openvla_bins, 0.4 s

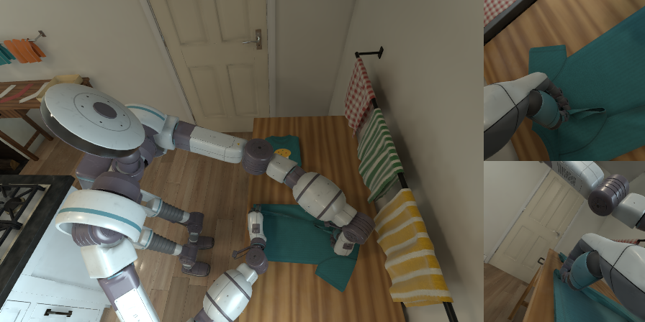R 68 256 1141, 13 -14 98, -1 -99 -14, 0, tips 17 54 151, 26 66 154, 6 68 154. L 415 326 1036, 14 -9 99, -2 -100 -9, 0, tips 21 -54 151, 32 -68 154, 6 -65 152. Base. Camera 1886, -12 -58 -81

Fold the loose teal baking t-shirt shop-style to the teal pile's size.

128 131 128 131 128 127 0 128 128 128 128 128 128 128 128 128 127 131 128 132 127 128 0 128 128 128 128 128 128 128 128 128 128 128 128
